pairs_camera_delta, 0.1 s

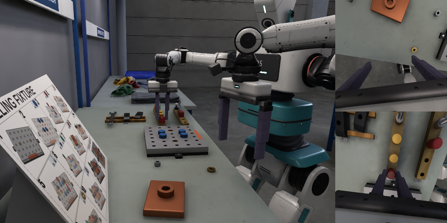R -25 25 1200, -2 97 25, 99 -2 13, 28. L 186 84 672, -2 97 25, -43 -23 87, 128. Base. Camera 372, 2 -97 -25

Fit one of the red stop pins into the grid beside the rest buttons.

R: position x=+0 y=-25 z=-10 rotation rx=-0.1 ry=+0.0 rz=+0.1 grip=-28 | L: position x=+0 y=+0 z=+0 | base forward=+0 left=+0 turn_left=+0.0
